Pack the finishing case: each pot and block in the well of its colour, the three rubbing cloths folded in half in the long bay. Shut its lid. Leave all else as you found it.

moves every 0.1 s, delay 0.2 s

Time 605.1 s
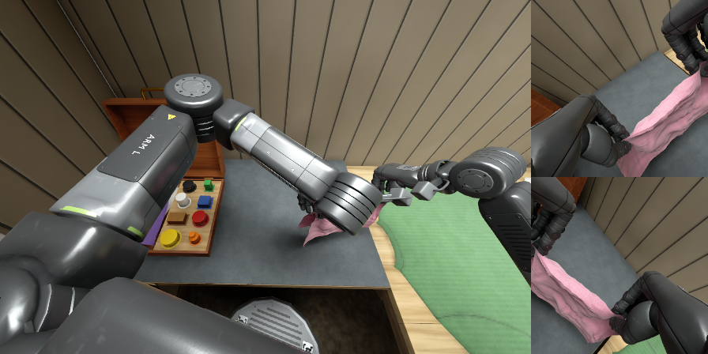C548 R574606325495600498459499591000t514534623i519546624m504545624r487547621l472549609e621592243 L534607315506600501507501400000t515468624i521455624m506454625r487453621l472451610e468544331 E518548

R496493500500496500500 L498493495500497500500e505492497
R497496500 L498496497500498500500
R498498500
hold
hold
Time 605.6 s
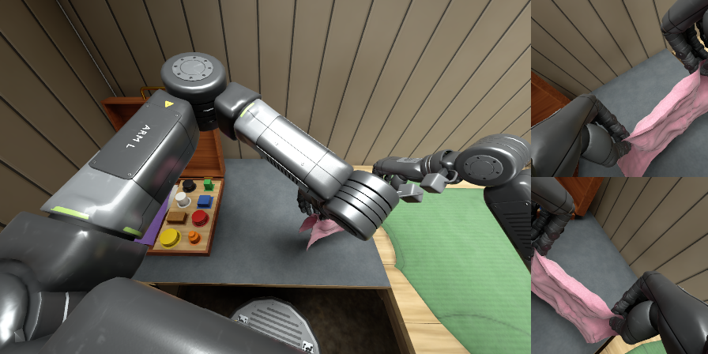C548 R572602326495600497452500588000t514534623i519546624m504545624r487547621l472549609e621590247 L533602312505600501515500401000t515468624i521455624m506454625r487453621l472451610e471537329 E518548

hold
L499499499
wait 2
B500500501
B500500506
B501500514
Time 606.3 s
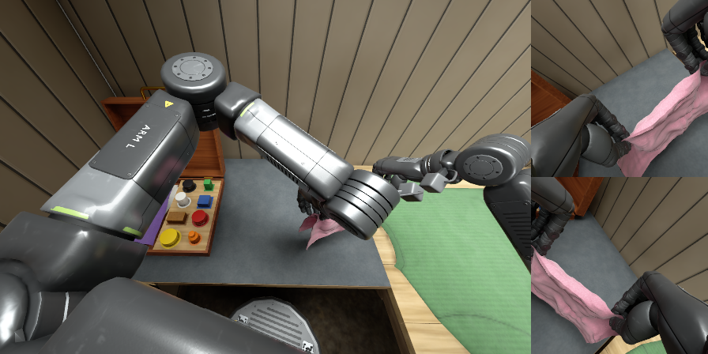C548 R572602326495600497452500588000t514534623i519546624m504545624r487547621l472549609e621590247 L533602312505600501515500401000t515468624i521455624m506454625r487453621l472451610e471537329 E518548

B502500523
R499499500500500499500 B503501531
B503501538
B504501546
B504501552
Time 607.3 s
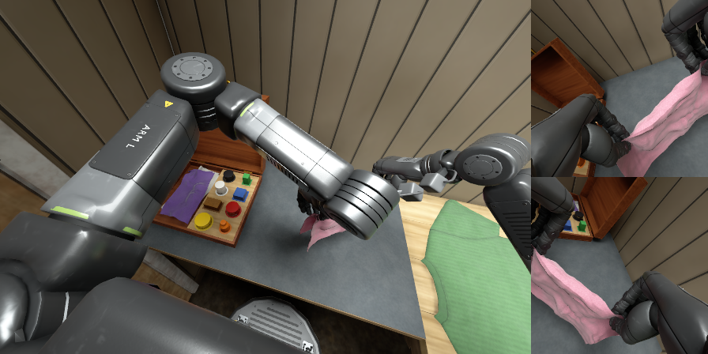C548 R572602326496600497452500588000t514534623i519546624m504545624r487547621l472549609e621590243 L533602312505600501515500401000t515468624i521455624m506454625r487453621l472451610e474537330 E518548

B506502579
B506502583
B506502583
B506502583
B506501581
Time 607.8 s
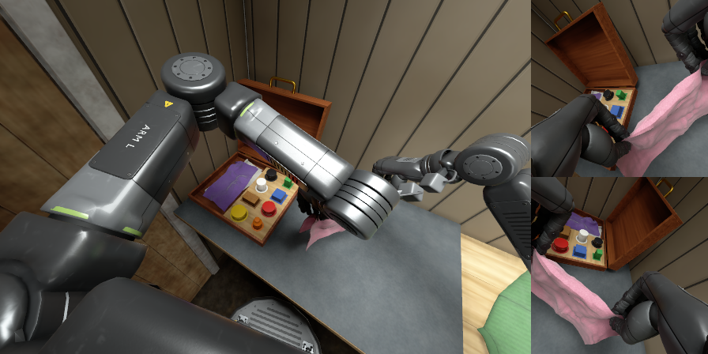C548 R572602326496600497452500588000t514534623i519546624m504545624r487547621l472549609e621590243 L533602312505600501515500401000t515468624i521455624m506454625r487453621l472451610e474537330 E518548

B506501581
B506502578
B506502575
B506501570
B505501565
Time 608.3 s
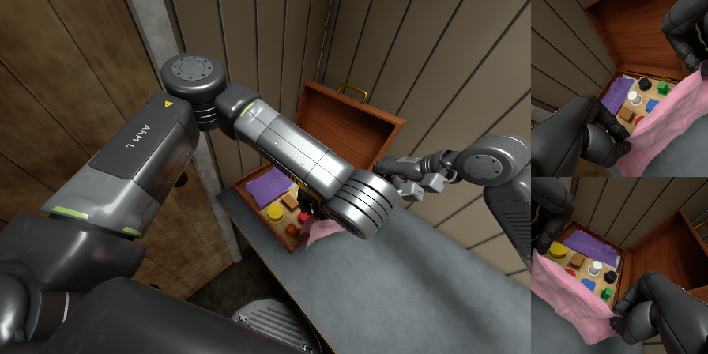C548 R572602326495600497452500588000t514534623i519546624m504545624r487547621l472549609e621590243 L533602312505600501515500401000t515468624i521455624m506454625r487453621l472451610e474537330 E518548

B505502560
B504501553
B503501547
B503501540
B503501533
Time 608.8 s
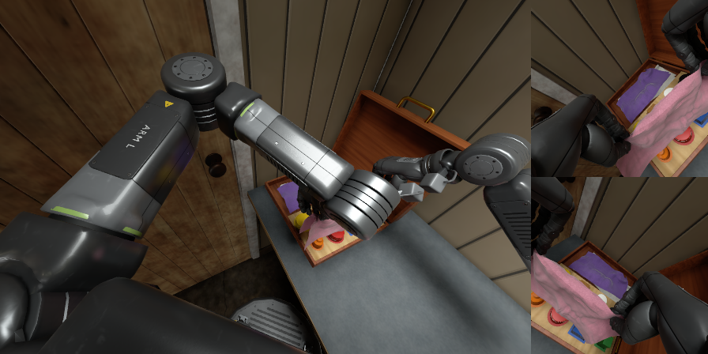C548 R572602325496600497452500588000t514534623i519546624m504545624r487547621l472549609e621589244 L533602312506600501515500401000t515468624i521455624m506454625r487453621l472451610e473537329 E518548

B502500524
B501500515
B500500508
hold
hold
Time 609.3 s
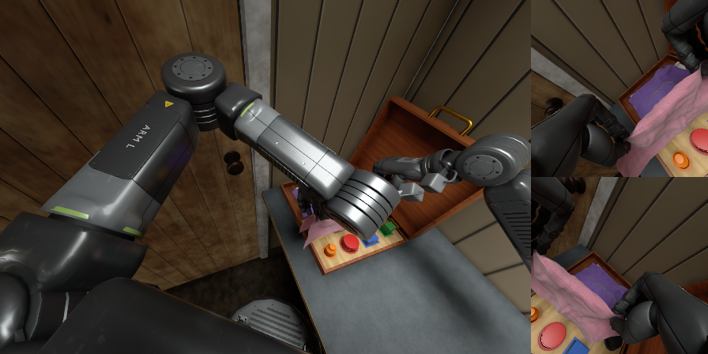C548 R572602325496600497452500588000t514534623i519546624m504545624r487547621l472549609e621589247 L533602312505600501515500401000t515468624i521455624m506454625r487453621l472451610e471537329 E518548

hold
R498499500
hold
hold
hold
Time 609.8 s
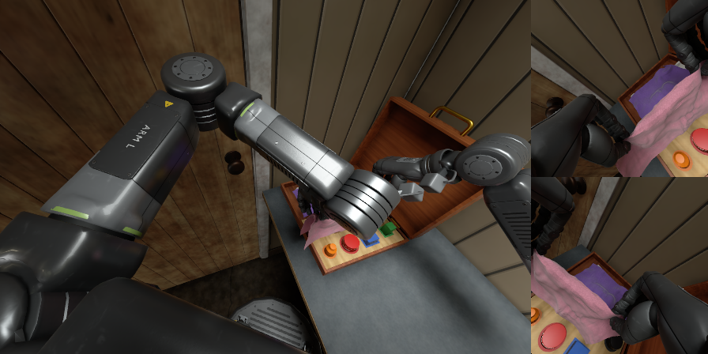C548 R572602326495600497452500588000t514534623i519546624m504545624r487547621l472549609e621590247 L533602312505600501515500401000t515468624i521455624m506454625r487453621l472451610e471537329 E518548

hold
hold
hold
hold
hold
hold
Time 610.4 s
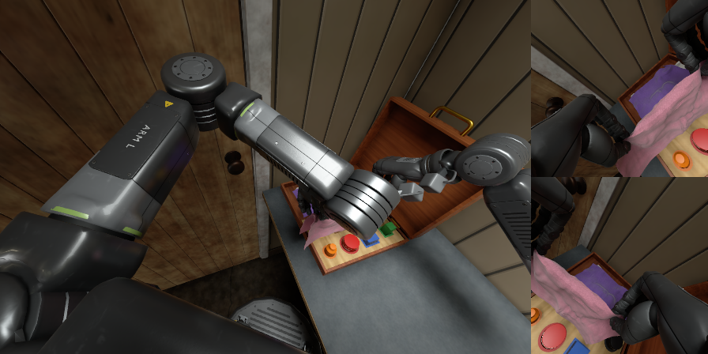C548 R572602326496600497452500588000t514534623i519546624m504545624r487547621l472549609e621590247 L533602312505600501515500401000t515468624i521455624m506454625r487453621l472451610e471537329 E518548

R500499501 L500499501
R502500504 L502500504
R504500507 L504501508
R505501510 L505501510
R506501512 L506501512
R507501512 L507501512
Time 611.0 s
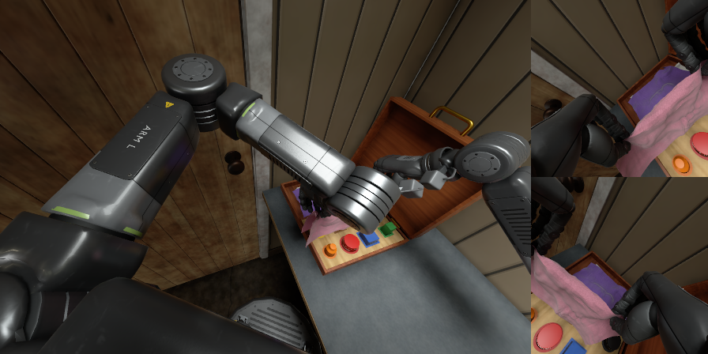C548 R574602328495600497452500588000t514534623i519546624m504545624r487547621l472549609e621589248 L535603315505600501515500401000t515468624i521455624m506454625r487453621l472451610e471538329 E518548

R507500511500501500500 L507501512500501500500
R507501511 L507501512
R507501512 L507501512
R507501512 L506501512
R507501512 L506502512
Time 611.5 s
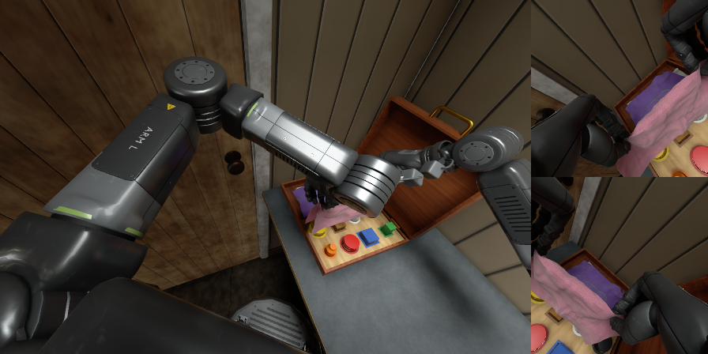C548 R578604335495600497453501588000t514534623i519546624m504545624r487547621l472549609e619589251 L539604321505600500514500401000t515468624i521455624m506454625r487453621l472451610e471539330 E518548

R506502511 L506503512
R505504511 L505504512
R504506511501501499500 L504505511e501501500
R503507511 L503507510
R501509510 L502509510
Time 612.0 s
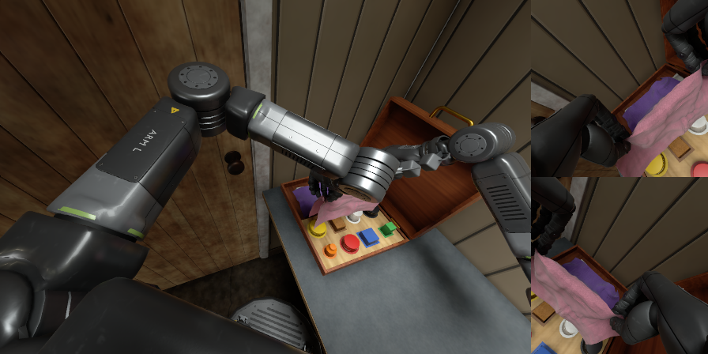C548 R582606341495600497453500588000t514534623i519546624m504545624r487547621l472549609e617589254 L543606328505600500514500401000t515468624i521455624m506454625r487453621l472451610e472541330 E518548

R500511509500500500500 L500511508
R499511508 L499511508
R499511507 L498512507
R498511507 L498512507
R498512507 L498512508
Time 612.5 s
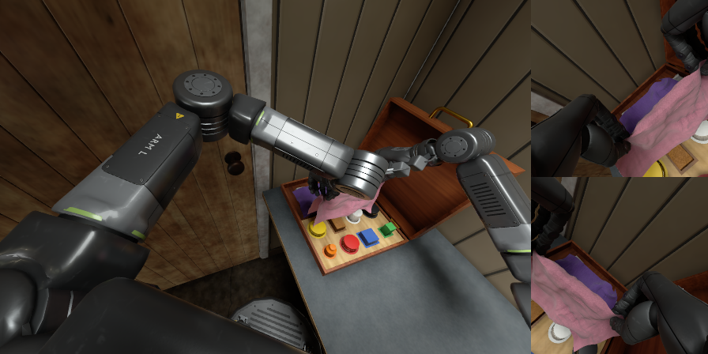C548 R583612346496600497453500588000t514534623i519546624m504545624r487547621l472549609e615590257 L544612333505600500514500401000t515468624i521455624m506454625r487453621l472451610e472544330 E518548

R497511508 L497511509
R497510509 L496510509
R496509509 L496510509
R496509509499500500500 L496510510499501499500
R496509510 L496509510
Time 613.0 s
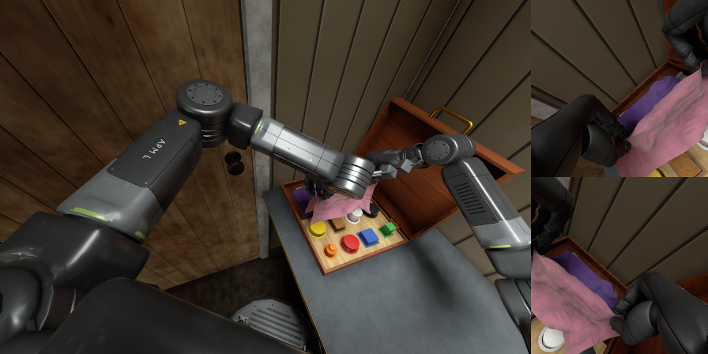C548 R583618351496600497453500588000t514534623i519546624m504545624r487547621l472549609e612592259 L543618338505600500514500401000t515468624i521455624m506454625r487453621l472451610e470548331 E518548

R495508511499500499500 L495508511e497501501
R495507511 L495507511e497502501
R495507511 L495507511499500499500e494505502
R495507511500500499500 L495507511e493506502
R495507511499500499500 L495508511499500500500e496506501
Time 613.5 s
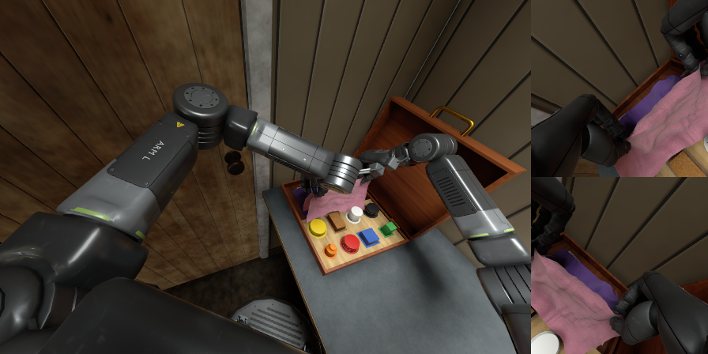C548 R581624357496600495453502588000t514534623i519546624m504545624r487547621l472549609e608592264 L541624344506600499513498401000t515468624i521455624m506454625r487453621l472451610e468550331 E518548

R495506511 L495507511499500500500e495505501
R495509511499500500500 L495508511499500499500e496505501
R495509511 L494509511499499499500
R495507511499500499500 L495508510
R495508510 L495508510499500500500
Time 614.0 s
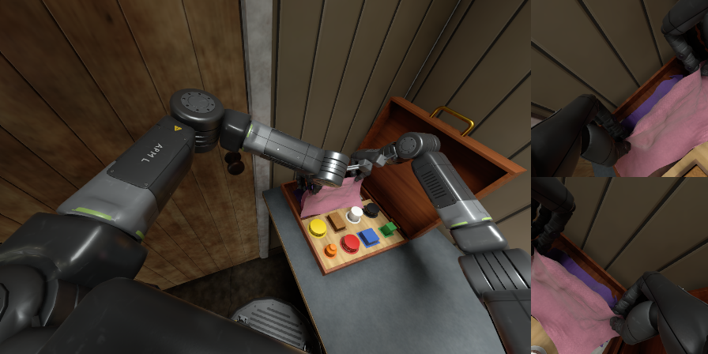C548 R579628362497600494453504588000t514534623i519546624m504545624r487547621l472549609e603592270 L539628350506600497513496401000t515468624i521455624m506454625r487453621l472451610e465553332 E518548

R495508510499500499500 L496508510
R495509510 L495509510499500499500
R496509510 L495510510499500499500
R496510509499500500500 L495510510499500499500
R496510508 L497510509
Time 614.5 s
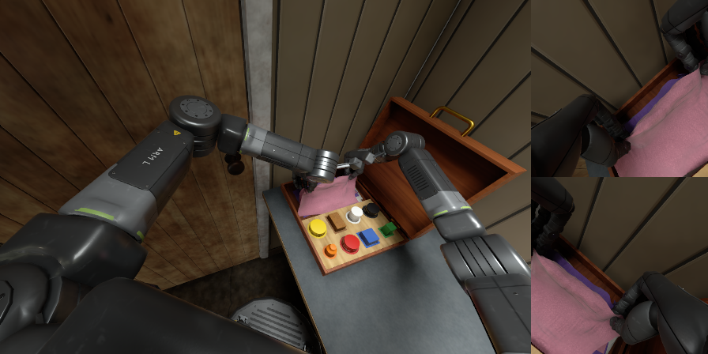C548 R577634369498600491453506588000t514534623i519546624m504545624r487547621l472549609e597591276 L537634356507600495514494401000t515468624i521455624m506454625r487453621l472451610e463556332 E518548

R496510508499500499500 L496510508499500500500
R496509508 L497510507
R497508506 L497509506
R498506503 L498506504500500499500
R498503502500500500500 L498503502
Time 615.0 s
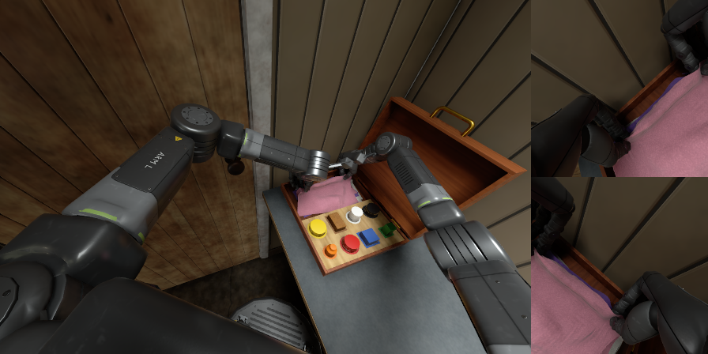C548 R575640374498599490453508588000t514534623i519546624m504545624r487547621l472549609e591589281 L536640361508599493514492401000t515468624i521455624m506454625r487453621l472451610e462560332 E518548

hold
hold
hold
hold
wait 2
R500499498 L500499499
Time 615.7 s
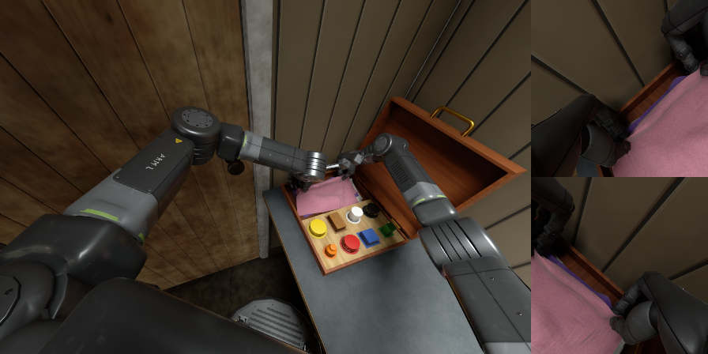C548 R575641375498599489453509588000t514534623i519546624m504545624r487547621l472549609e588588282 L535642362509599493514492401000t515468624i521455624m506454625r487453621l472451610e461561332 E518548

hold
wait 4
R499498500501500501500 L500498499501500501500
R499498502503501501500 L500498499503500501500
R499499502504501501500 L500499500504499501500
R499499503504501501500 L500499500504499501500e506497499
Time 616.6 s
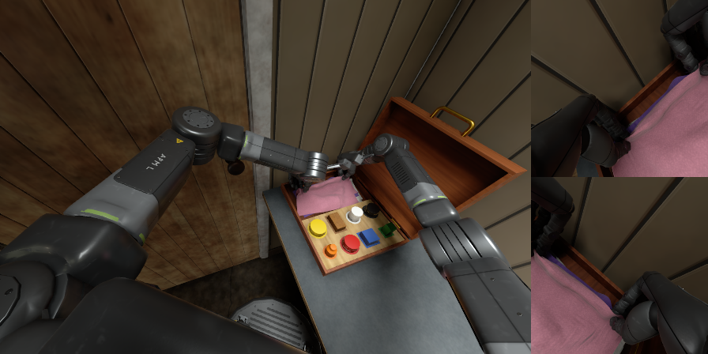C548 R575641375497600490453507588000t514534623i519546624m504545624r487547621l472549609e589589282 L536642362508600494514493401000t515468624i521455624m506454625r487453621l472451610e462561332 E518548

R498498503504502502500 L500499500504500501500
R498498503504502502500 L500499500505500501500
R499499503505501502500 L499500500505499502500
R498498504505501502500 L500500500505499502500
R498499504505502502500 L500499500505499501500
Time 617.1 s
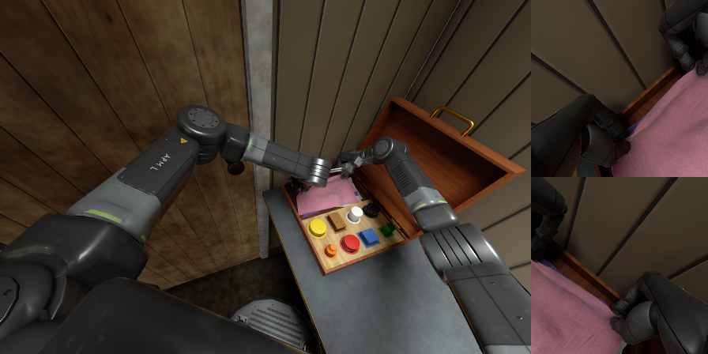C548 R574641377494600498456499590000t514534623i519546624m504545624r487547621l472549609e589591281 L536642362506600502515501401000t515468624i521455624m506454625r487453621l472451610e464561332 E518548

R498499504505502502500 L500499499504500501500
R499499502504501501500 L500499500504500501500
R499498502503501501500 L500500500504499501500
R499499501502501501500
R498499501502500501500 L499499499502500501500
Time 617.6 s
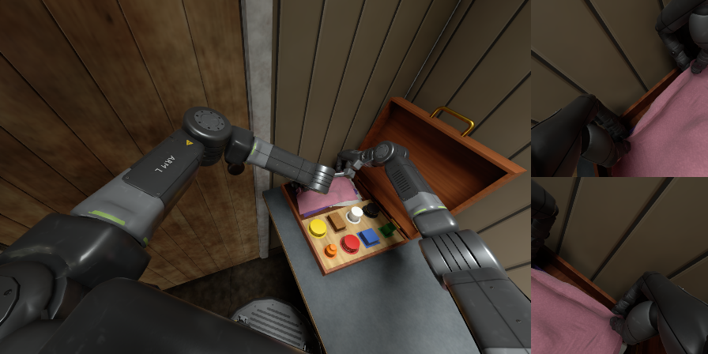C548 R574641380491599506458491590000t514534623i519546624m504545624r487547621l472549609e590593279 L536642363503599510516509402000t515468624i521455624m506454625r487453621l472451610e467561331 E518548

hold
hold
hold
R500499498499500499500 L499499499499500499500
R501499497498500499500 L500499499498500499500
R501498495497499499500 L500499498496500499500
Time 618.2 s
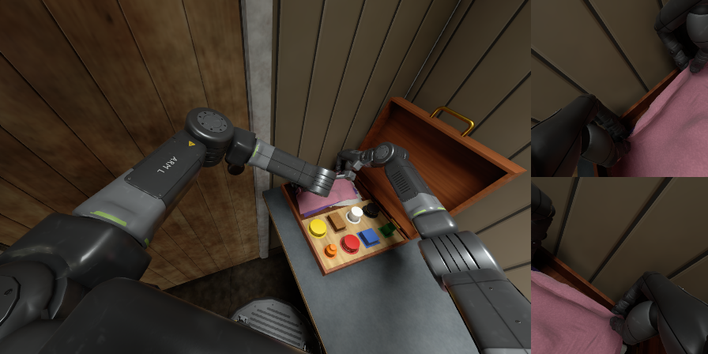C548 R573641381490599508459488590000t514534623i519546624m504545624r487547621l472549609e589594279 L536642363502599512516512402000t515468624i521455624m506454625r487453621l472451610e468562331 E518548

R502498493495499498500 L501498497495500498500
R502499492493499497500 L501498497493500497500
R503499491493498497500 L501499496492500497500
R502499490492498497500 L501499496492500497500
R503499490492498497500 L501499496492500497500
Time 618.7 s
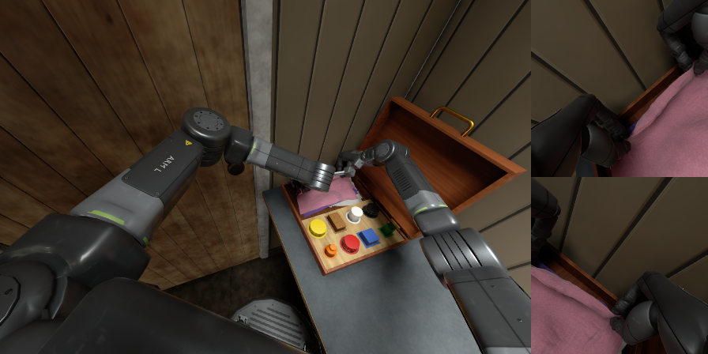C548 R574641379493600502458495590000t514534623i519546624m504545624r487547621l472549609e590592280 L537642362504600506516505401000t515468624i521455624m506454625r487453621l472451610e466562331 E518548

R502499492493499497500 L501499496493500498500
R502499493495499498500 L501499497495500498500
R501499495496499498500 L500499497497500499500
R501499496 L500499498498500499500
hold
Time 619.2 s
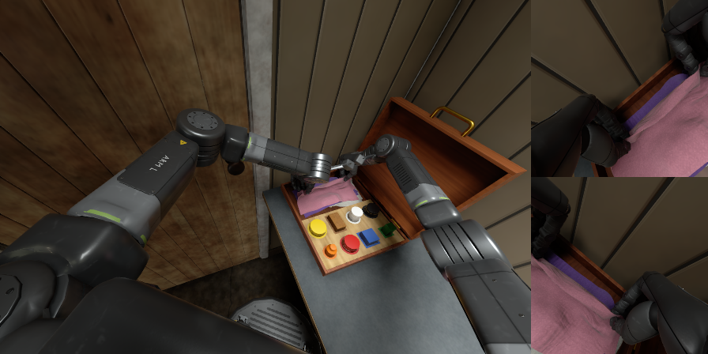C548 R577642374498599488455510589000t514534623i519546624m504545624r487547621l472549609e589589282 L538642360509599491516490402000t515468624i521455624m506454625r487453621l472451610e464562332 E518548

hold
hold
R499497499 L499498499
R500495498 L499496498
R500493497 L499493498e503494501
R500491496501500501500 L500492497501499501500
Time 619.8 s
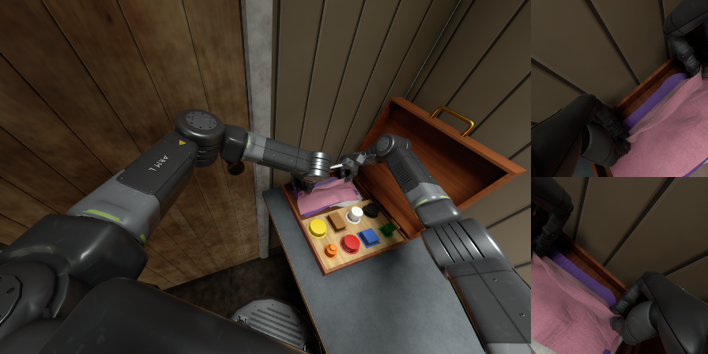C548 R577642373499599486455512588000t514534623i519546624m504545624r487547621l472549609e589588282 L538642360510599489516488402000t515468624i521455624m506454625r487453621l472451610e463562332 E518548

R500489495502500501500 L501490496502500501500
R502487495502499501500 L501489496502500501500
R501487495501499501500 L500488496
R501487495501500501500 L500488496502500501500
R500487495502500501500 L500489496
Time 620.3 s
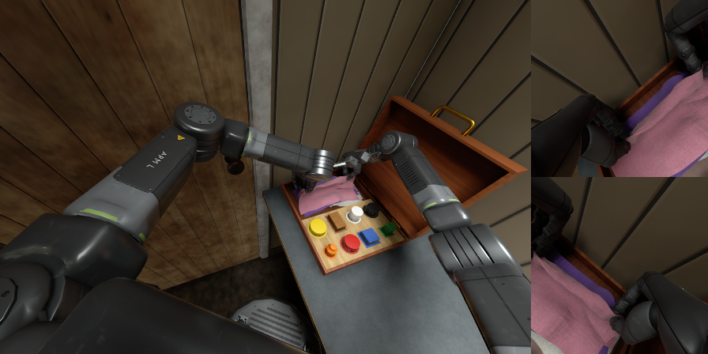C548 R577637371498599488454510588000t514534623i519546624m504545624r487547621l472549609e593589279 L538638358509599492516490402000t515468624i521455624m506454625r487453621l472451610e464559332 E518548

R500488494 L501490495502500501500
R501487493501500501500e509497494 L501489494
R502487493502500501500 L502489494502500500500
R502487493 L502490493502500500500
R501489492501500501500 L501492493502500501500
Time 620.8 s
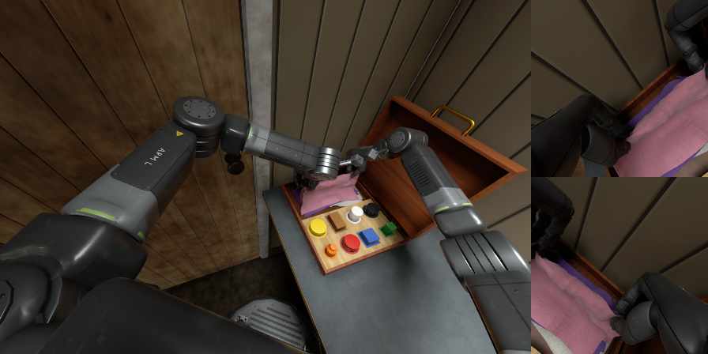C548 R578631369496599490454507588000t514534623i519546624m504545624r487547621l472549609e597589276 L539633356507600494517493402000t515468624i521455624m506454625r487453621l472451610e465556332 E518548

R501488492502500501500 L501491493
R501488492 L502491493501500500500
R502489491501500500500 L502491493502500500500
R502489490501500500500 L501492493
R502491489501500501500 L501493492501500501500
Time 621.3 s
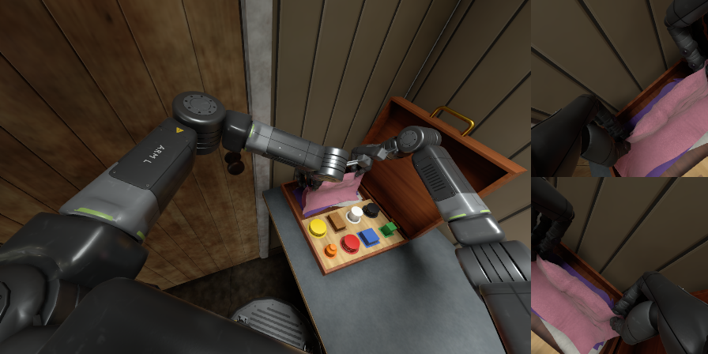C548 R579626366495600494454503589000t514534623i519546624m504545624r487547621l472549609e602590272 L540629354507600497517496401000t515468624i521455624m506454625r487453621l472451610e466554332 E518548

R503492488501500501500 L502494493501500501500
R504493486501500500500 L503495493
R504494486501500500500 L502496493501500500500
R503495487 L501496493
R502496490 L501497495
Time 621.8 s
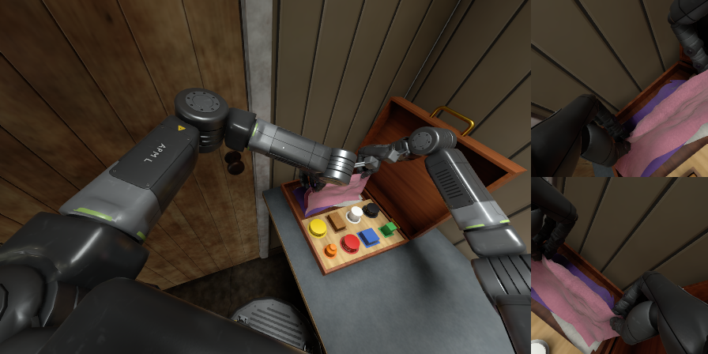C548 R581621360494600496454501589000t514534623i519546624m504545624r487547621l472549609e607591267 L541625350506600500517499401000t515468624i521455624m506454625r487453621l472451610e468552331 E518548

R501497493 L500498497m499506497e503495499
R499497496 L499498498e503495499
Le500500500
Lt503476491
hold
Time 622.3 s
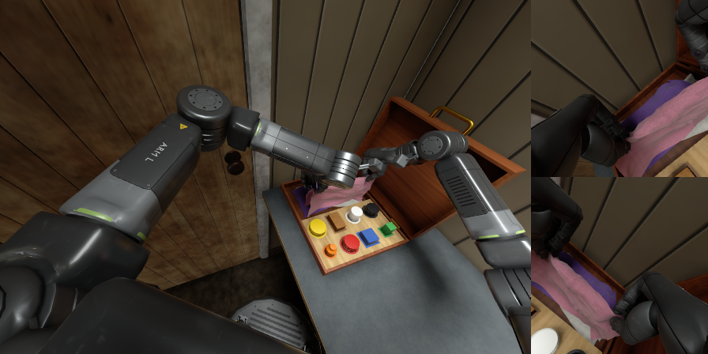C548 R583620355494600496454501589000t514534623i519546624m504545624r487547621l472549609e610592263 L543624348506600501517500401000t515468624i521455624m504454625r487453621l472451610e469550331 E518548

R499498499501500500500
hold
hold
hold
hold
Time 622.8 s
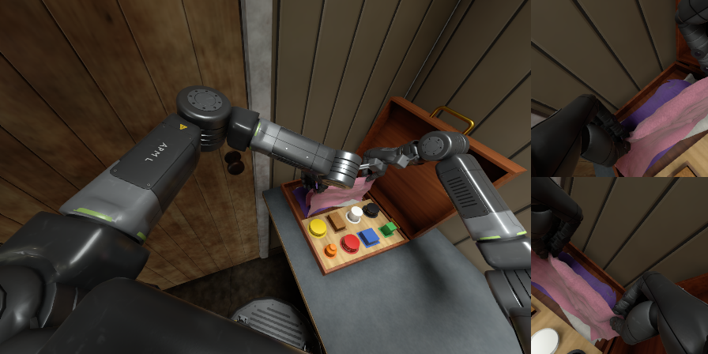C548 R583620355494600497454500589000t514534623i519546624m504545624r487547621l472549609e610592262 L543624348506600500517499401000t515468624i521455624m503454625r487453621l472451610e469551331 E518548

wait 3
L499498498
R500499498 L500497496
R500499496 L501496494
R501499495 L501495493
R501499494 L501494490501500500500
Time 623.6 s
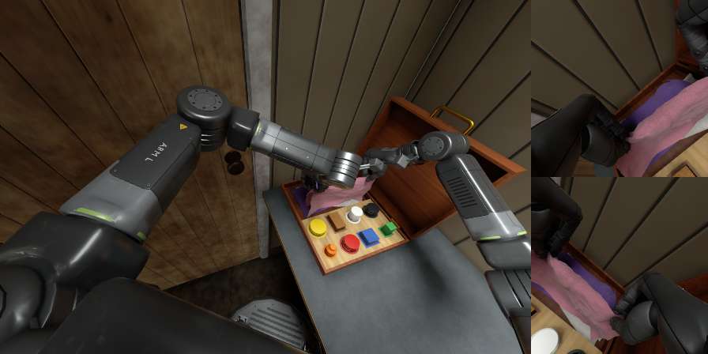C548 R583620355494600497454500589000t514534623i519546624m504545624r487547621l472549609e610592262 L543624347506600500517499401000t515468624i521455624m503454625r487453621l472451610e469551331 E518548

R501499493 L501493489
R501500493 L501493490
R501500495 L501494492
R500499497
R499498498 L500498497
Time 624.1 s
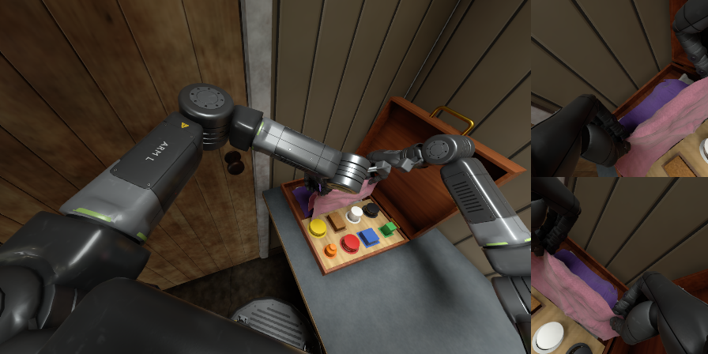C548 R584620352494600497454500589000t514534623i519546624m504545624r487547621l472549609e612593260 L544621343506600501517500401000t515468624i521455624m503454625r487453621l472451610e471549331 E518548

R499499498 L499498498
hold
hold
hold
hold
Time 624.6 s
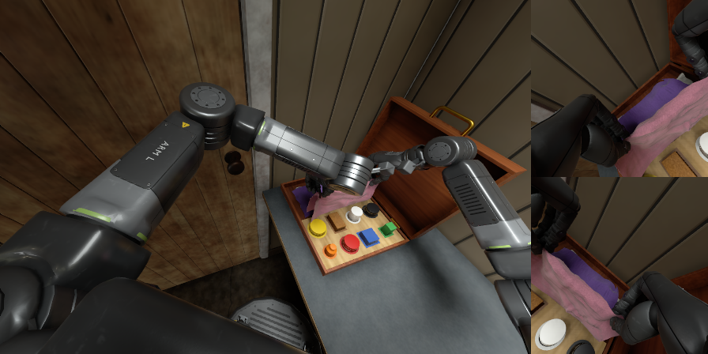C548 R585620351494600497454500589000t514534623i519546624m504545624r487547621l472549609e612593259 L544620341506600501517500401000t515468624i521455624m503454625r487453621l472451610e472549330 E518548

hold
R498498500
hold
hold
hold
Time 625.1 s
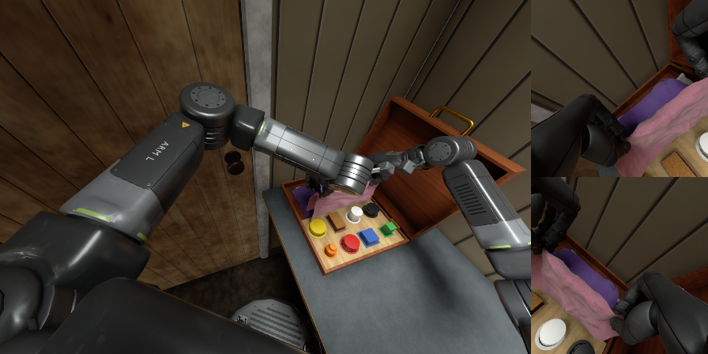C548 R584620351494600497454500589000t514534623i519546624m504545624r487547621l472549609e612593259 L544620341506600501517500401000t515468624i521455624m503454625r487453621l472451610e472549330 E518548

hold
hold
hold
hold
hold
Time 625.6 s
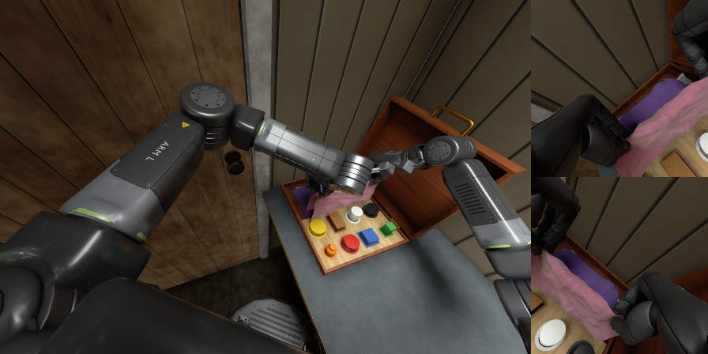C548 R584620351494600497454500589000t514534623i519546624m504545624r487547621l472549609e612593259 L544620341506600501517500401000t515468624i521455624m503454625r487453621l472451610e472549330 E518548

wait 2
R498500501 L498500501
R498501503 L498501502
R497502505 L497502505500501499500
R496504506 L496503507
R495505508500500499500 L494504509
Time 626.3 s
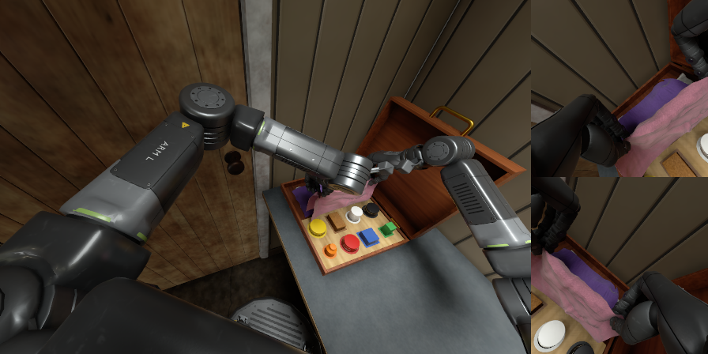C548 R584620352494600497454500589000t514534623i519546624m504545624r487547621l472549609e611593260 L544621342506600501517500401000t515468624i521455624m503454625r487453621l472451610e471549331 E518548

R495505510 L494505510
R495505511 L495506511499500500500e496501501
R495506510 L495507512
R495506510499500500500 L495506513
R495506510 L495507512500500499500
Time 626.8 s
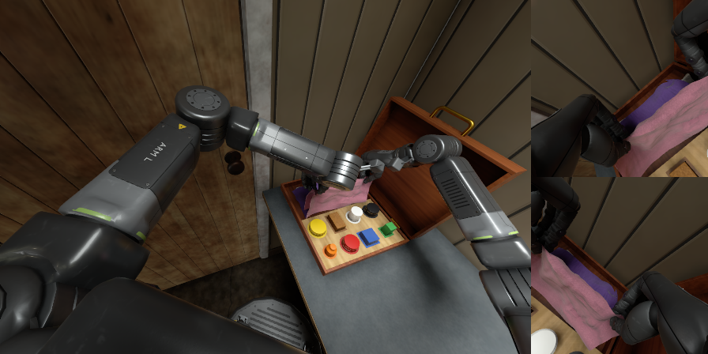C548 R582624357495600497454500589000t514534623i519546624m504545624r487547621l472549609e608593263 L542624347506600500516499401000t515468624i521455624m503454625r487453621l472451610e469551331 E518548

R495505510500500499500 L495507511
R495506510500500499500 L494508510499500500500
R495506510499500499500 L495508510499500500500
R496507511 L495508509499500499500
R496507511499500499500 L496508509499500499500
